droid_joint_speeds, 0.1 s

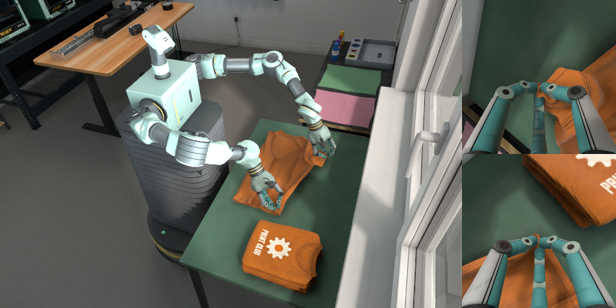R joints 109 28 -134 111 -146 76 53, 581 -220 41, 53 -24 -81, -81 -43 -40, 1, tips 0 -11 145, 6 4 144, -6 5 144. L joints 97 16 -116 65 -109 66 -86, 700 119 46, 38 -1 -93, -49 -85 -19, 4, tips 0 11 144, 8 -5 144, -8 -5 144. Torso joints 249. Base. Camera 842 -1000 1094, -35 64 -68, 91 40 -9

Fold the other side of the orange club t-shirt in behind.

[-0.01, -0.03, 0.04, -0.12, 0.21, -0.04, -0.14, 1.00, 0.000, 0.000, 0.000, 0.000, 0.000, 0.000, 0.000, 0.000, 0.000, -0.06, -0.07, 0.00, -0.16, 0.00, -0.03, -0.06, 1.00, 0.000, 0.000, 0.000, 0.000, 0.000, 0.000, 0.000, 0.000, 0.000, 0.000, 0.000, 0.000, 0.00]
